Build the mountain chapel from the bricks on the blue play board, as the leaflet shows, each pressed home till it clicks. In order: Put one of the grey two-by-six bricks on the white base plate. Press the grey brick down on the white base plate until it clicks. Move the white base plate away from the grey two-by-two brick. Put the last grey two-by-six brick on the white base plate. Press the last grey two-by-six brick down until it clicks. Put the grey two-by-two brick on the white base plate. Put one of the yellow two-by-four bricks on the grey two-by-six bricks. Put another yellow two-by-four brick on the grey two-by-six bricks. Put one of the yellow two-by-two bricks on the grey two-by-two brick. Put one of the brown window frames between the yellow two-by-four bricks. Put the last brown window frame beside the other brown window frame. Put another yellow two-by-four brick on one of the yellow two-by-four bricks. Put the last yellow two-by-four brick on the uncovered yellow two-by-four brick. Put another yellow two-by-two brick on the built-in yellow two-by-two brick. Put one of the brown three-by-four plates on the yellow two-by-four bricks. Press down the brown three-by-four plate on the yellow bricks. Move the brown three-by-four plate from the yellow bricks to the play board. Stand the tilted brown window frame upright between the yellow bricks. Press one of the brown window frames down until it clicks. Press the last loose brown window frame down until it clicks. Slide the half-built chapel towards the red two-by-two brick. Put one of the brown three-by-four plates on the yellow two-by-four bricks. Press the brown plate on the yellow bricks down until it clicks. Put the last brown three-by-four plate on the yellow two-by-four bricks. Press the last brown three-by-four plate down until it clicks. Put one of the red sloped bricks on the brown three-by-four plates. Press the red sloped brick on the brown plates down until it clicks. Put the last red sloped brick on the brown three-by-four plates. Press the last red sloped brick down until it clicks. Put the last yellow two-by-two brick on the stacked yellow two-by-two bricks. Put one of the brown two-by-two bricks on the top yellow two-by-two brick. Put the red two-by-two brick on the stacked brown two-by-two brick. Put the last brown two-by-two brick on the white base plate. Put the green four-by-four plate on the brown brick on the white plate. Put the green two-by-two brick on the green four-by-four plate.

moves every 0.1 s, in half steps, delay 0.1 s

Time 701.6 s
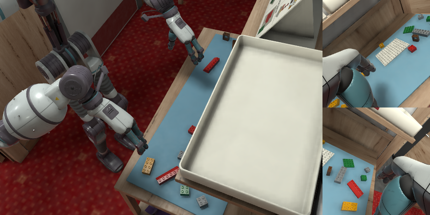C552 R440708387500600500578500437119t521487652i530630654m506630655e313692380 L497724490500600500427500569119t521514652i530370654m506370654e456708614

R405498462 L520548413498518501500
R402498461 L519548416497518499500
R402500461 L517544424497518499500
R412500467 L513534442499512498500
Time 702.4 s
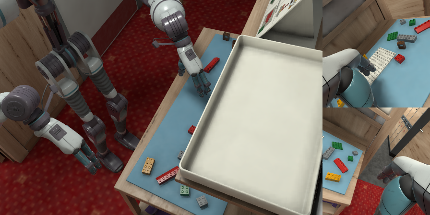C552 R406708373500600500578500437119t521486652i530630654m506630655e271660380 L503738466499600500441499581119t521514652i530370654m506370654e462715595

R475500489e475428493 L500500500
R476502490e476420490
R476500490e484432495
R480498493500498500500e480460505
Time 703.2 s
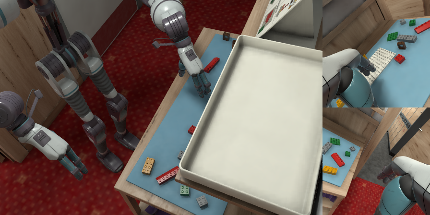C552 R395708369500600500578500438119t521486652i530630654m506630655e260641382 L503738466499600500441500581119t521514652i530370654m506370654e462715595

R441500476500500500500
R447498479e460564568
R461504483498500501500e471544551
R482502492
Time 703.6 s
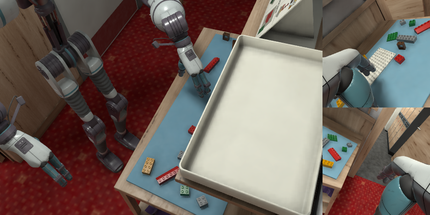C552 R382709364500600501578500438119t521486652i530630654m506630655e250657397 L503738466499600500441500581119t521514652i530370654m506370654e462715595

hold
hold
hold
E502495
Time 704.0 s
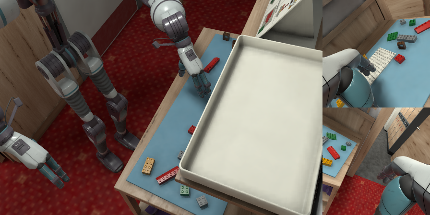C552 R381708363500600500578500438119t521486652i530630654m506630655e248659400 L503738466500600500441500581119t521514652i530370654m506370654e462715595

E510477
E520455
E526444
E522453
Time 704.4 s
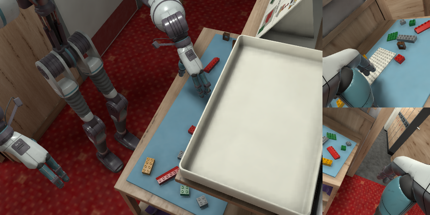C552 R381708363500600500578500438119t521486652i530630654m506630655e248659400 L503738466500600500441500581119t521514652i530370654m506370654e462715595

hold
hold
hold
hold
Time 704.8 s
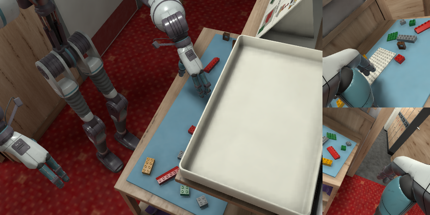C552 R381708363500600500578500438119t521486652i530630654m506630655e248659400 L503738466500600500441500581119t521514652i530370654m506370654e462715595

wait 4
Li501500500m501500500
Li503500500m502500500
Li503500500m503500500
hold
hold
hold
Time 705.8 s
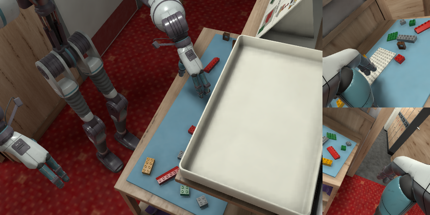C552 R381708363500600500578500438119t521486652i530630654m506630655e248659400 L503738466500600500441500581119t521514652i533371654m509370654e462715595

Li501500500
Li501503501m500501500
L500500485499506498500t500496501i500507501m500504500
L499500466498516494500t500493501i500510501m500508500
L497502447497524493500t500490501i500510500m500510500
L495508432494530492500t500490500i500510499m500511500
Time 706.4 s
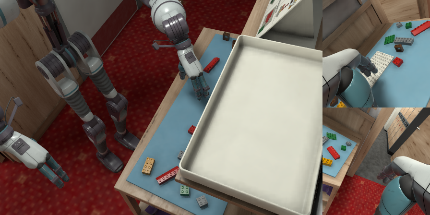C552 R381708363500600500578500438119t521486652i530630654m506630655e248659400 L503738461502600499447502585110t522508653i533380655m509376654e464715593

L494510424493534490500t500490500i500510500m500510500
L496510424495534489500t500490500i500510500m500511500
L496508424495534489500t500489500i500510500m500511500
L495510422495534489500t500489500i500511500m500511500
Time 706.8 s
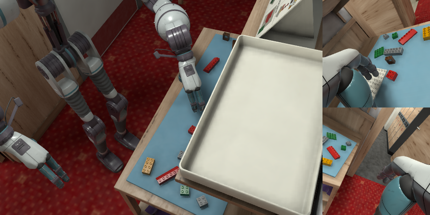C552 R381708363500600500578500438119t521486652i530630654m506630655e248659400 L502740443510599495473508596080t522494653i533395655m509391654e471714580

L496510424495536489500t500489500i500511500m500511500
L496510424495536489500t500489500i500511500m500511500
L496510424497534488500t500490500i500510500m500511500
L494510424498534486500t500491500i500505500m500510500
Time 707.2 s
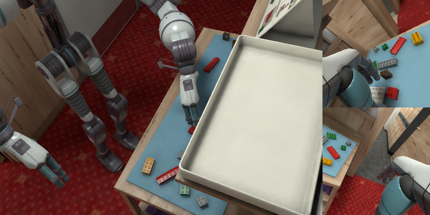C552 R381708363500600500578500438119t521486652i530630654m506630655e248659400 L502742428516598490497511599056t522482653i533407655m509404655e475712571

L494508424498534486500t500492500i500504500m500505500
L494508424499534487500t500498500m500503500
L497508425499532487500t500497500
L497510425501532487500t500497500i500502500m500503500
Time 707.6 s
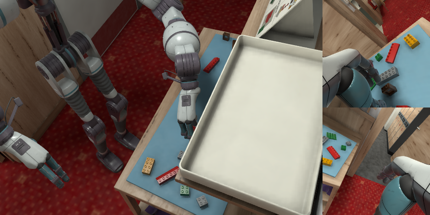C552 R381708363500600500578500438119t521486652i530630654m506630655e248659400 L501744409524596484526509596042t522474653i533412655m509411654e482708553

L495510432501530487500t500501500i501500500m501500500
L496510445502526488500t500499500i500499500
L499508466501516493500i500499500m500499500
L501502487498506496500
